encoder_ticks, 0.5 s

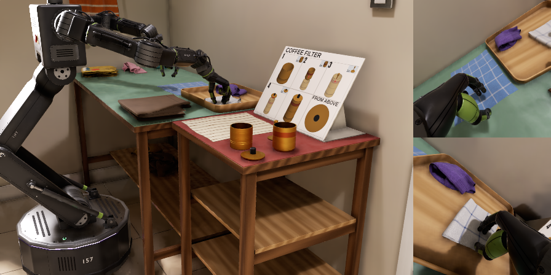R joints 66 46 -79 77 49 -50 45, 627 -289 801, 3 1 -100, 100 -4 2, 26, tips 15 29 124, 23 70 126, 6 70 125, -10 41 61, -22 40 57. L joints 87 32 -97 97 59 -65 77, 540 78 871, -13 -14 -98, -99 -1 13, 38, tips 15 -20 124, 24 -73 125, 6 -73 125, -10 -40 66, -21 -39 59. Torso joints 381. Base. Camera -260 -1911 1243, 43 85 -31, 89 -46 -1
2804,2568,1151,2924,2610,1482,2562,26,15,29,124,23,70,126,6,70,125,-10,41,61,-22,40,57,3034,2417,942,3151,2724,1312,2920,38,15,-20,124,24,-73,125,6,-73,125,-10,-40,66,-21,-39,59,381,0,0,2048

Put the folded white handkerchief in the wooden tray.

2797,2579,1151,2946,2600,1478,2575,56,15,8,124,23,79,125,6,79,125,-10,39,65,-21,39,59,3034,2417,943,3150,2725,1312,2919,38,15,-21,124,24,-73,125,6,-73,125,-10,-40,66,-21,-39,59,381,0,0,2048
